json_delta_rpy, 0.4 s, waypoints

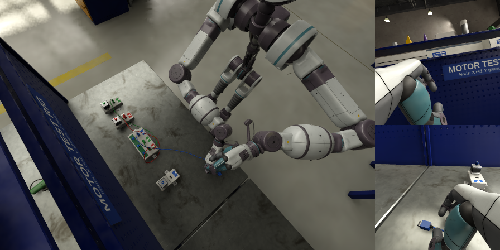R 580 399 881, 3 54 -84, 100 -7 -1, 17, tips 24 32 133, 25 85 135, 8 54 93. L 699 349 1263, 66 -38 -65, -74 -17 -65, 18, tips 24 -32 133, 25 -85 135, 9 -55 93. Base. Camera 887 359 1969, -30 -25 -92, -77 64 8

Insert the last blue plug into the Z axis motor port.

{"right": {"position": {"x": -1.9, "y": 11.5, "z": -20.1}, "rotation": {"roll": -0.4, "pitch": 0.0, "yaw": -1.6}, "thumb": {"thumb_x": 0.2, "thumb_y": 0.2, "thumb_z": -0.1}, "index": {"index_x": -0.6, "index_y": -0.2, "index_z": 0.1}, "middle": {"middle_x": 0.0, "middle_y": 0.0, "middle_z": 0.1}}, "left": {"position": {"x": -0.1, "y": 0.6, "z": 0.3}, "rotation": {"roll": -0.1, "pitch": 0.0, "yaw": 0.0}, "thumb": {"thumb_x": 0.0, "thumb_y": 0.5, "thumb_z": 0.0}, "index": {"index_x": 0.1, "index_y": -0.5, "index_z": -0.1}, "middle": {"middle_x": 0.0, "middle_y": 0.1, "middle_z": -0.7}}, "base": {"forward": 0.1, "left": 0.1, "turn_left": 0.0}}
